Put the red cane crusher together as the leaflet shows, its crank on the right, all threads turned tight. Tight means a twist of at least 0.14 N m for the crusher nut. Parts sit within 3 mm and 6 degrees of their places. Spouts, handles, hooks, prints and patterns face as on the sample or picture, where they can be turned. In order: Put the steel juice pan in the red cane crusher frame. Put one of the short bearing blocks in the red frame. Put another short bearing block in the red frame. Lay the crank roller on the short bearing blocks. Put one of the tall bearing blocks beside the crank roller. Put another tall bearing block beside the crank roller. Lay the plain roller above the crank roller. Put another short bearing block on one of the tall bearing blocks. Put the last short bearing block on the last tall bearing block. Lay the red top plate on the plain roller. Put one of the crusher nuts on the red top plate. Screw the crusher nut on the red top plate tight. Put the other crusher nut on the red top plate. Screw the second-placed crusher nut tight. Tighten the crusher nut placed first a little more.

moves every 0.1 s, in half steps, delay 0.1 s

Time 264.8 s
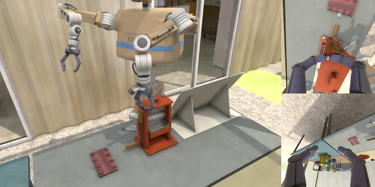C529 R386610537482585450597507477054t500465646i500535646e372537616 L498631453500600500417500556013t500515630i500485630e540541484

L504498502500388500500
L504498502500386500500t500501500
L504498502500386500500
L506498501502384499500e489512502
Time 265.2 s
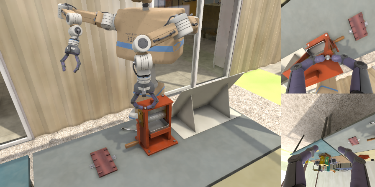C529 R386610537482585450597507477054t500465646i500535646e372537616 L498631452499600500403499477016t500517630i500484630e541545483

L506498501502386499500e490502504
L504498502500386500500e490500504
L502498503500386500500e492502503
L504498502500386500500e494504501
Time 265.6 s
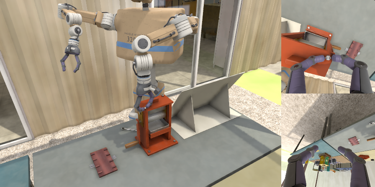C529 R386610537482585450597507477054t500465646i500535646e372537616 L498631452500600500449500414016t500517630i500484630e540545483

L505498504500382500500e494506501
L505498504500384500500e492504503
L504498502500386500500e492502503
L504498502500394500500t500495500i500505500
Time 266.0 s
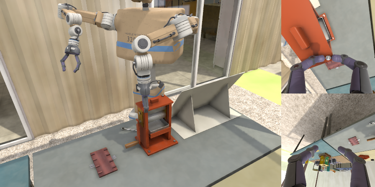C529 R386610537482585450597507477054t500465646i500535646e372537616 L498631452500600500530500405016t500517630i500484630e540545483

L504500502501432502500e494506501
Lt500495500i500505500
L504498502500496500500t500501500i500501500
Lt500494496i500511493
